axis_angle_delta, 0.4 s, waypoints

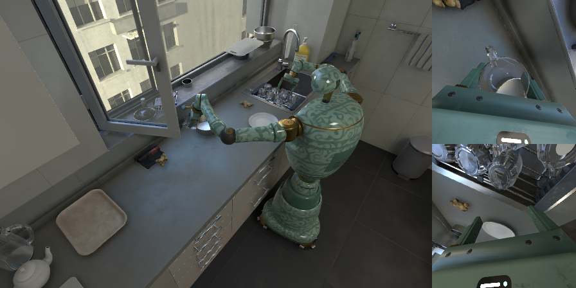R 564 -198 121, -2 46 -89, -58 -72 -36, 100. L 541 610 171, 40 29 -87, 87 -43 25, 78. Base. Camera -602 994 1137, 63 -31 -71, -47 -88 -3

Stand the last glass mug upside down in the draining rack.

right position: -0.7 10.4 3.2; rotation: 1.00 0.04 -0.02 25.2
left position: 0.5 -10.5 2.5; rotation: -0.64 -0.47 -0.61 23.2; gripper: 6.8
base: 0.0 0.0 0.0
